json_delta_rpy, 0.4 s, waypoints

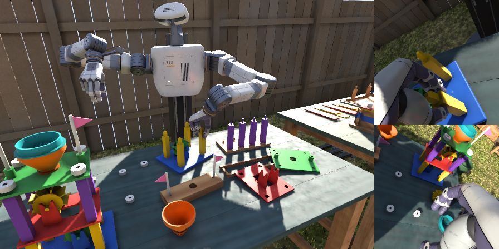R 480 -320 301, 0 0 -100, 100 0 0, 52, tips 15 13 124, 24 80 125, 6 80 125, -10 40 66, -21 39 60. L 474 85 111, -2 1 -100, 73 68 -1, 17, tips 15 -30 124, 24 -61 126, 6 -62 125, -10 -42 56, -22 -42 51. Base. Camera 1325 -9 529, -92 3 -40, 5 100 -4

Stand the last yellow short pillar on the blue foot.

{"right": {"thumb": {"thumb_x": 0.1, "thumb_y": -0.4, "thumb_z": 0.0}, "index": {"index_x": 0.0, "index_y": 0.5, "index_z": 0.0}, "middle": {"middle_x": 0.0, "middle_y": -0.2, "middle_z": 0.0}, "ring": {"ring_x": 0.0, "ring_y": 0.1, "ring_z": 0.0}, "little": {"little_x": 0.0, "little_y": 0.0, "little_z": -0.1}}, "left": {"position": {"x": 0.2, "y": -0.1, "z": -2.6}, "rotation": {"roll": 0.0, "pitch": -0.1, "yaw": 0.0}, "grip": 0.02, "thumb": {"thumb_x": 2.0, "thumb_y": -15.0, "thumb_z": -4.0}, "index": {"index_x": -2.0, "index_y": 8.0, "index_z": -3.0}, "middle": {"middle_x": -1.0, "middle_y": 7.0, "middle_z": -3.0}, "ring": {"ring_x": -0.2, "ring_y": -0.2, "ring_z": -0.2}, "little": {"little_x": 0.6, "little_y": 0.4, "little_z": 0.8}}, "base": {"forward": -0.1, "left": 0.1, "turn_left": 0.0}}
